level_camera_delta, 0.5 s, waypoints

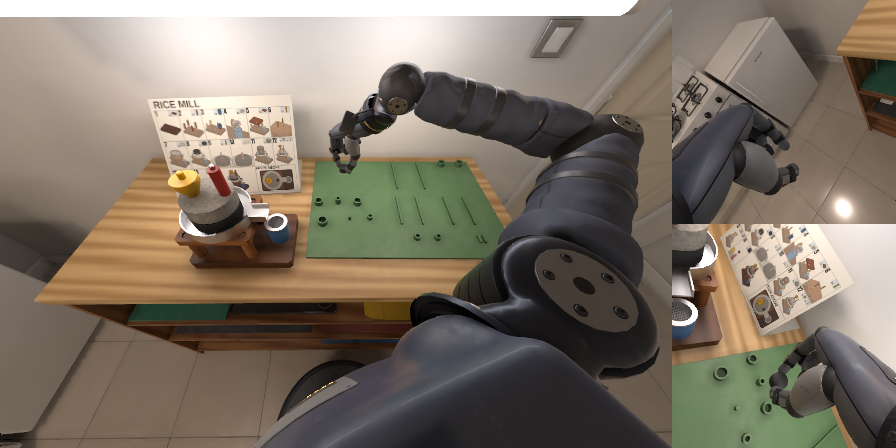R 19 342 454, 0 100 0, -70 0 71, 9, tips 15 31 124, 15 64 125, 7 45 63, -10 43 56, -22 42 51. L -555 354 -145, 0 100 1, 88 0 -47, 10, tips 15 -29 124, 15 -64 126, 7 -44 74, -10 -40 66, -21 -40 60. Base. Head -34 52. Camera 553, 0 78 62, 100 0 0

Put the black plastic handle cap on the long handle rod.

R326432445500500500491t501509497i501491498m500500500r500499500l500500501 L500500500500500500501t500500500i501500500m500500500r500500500l500500499 B500500500
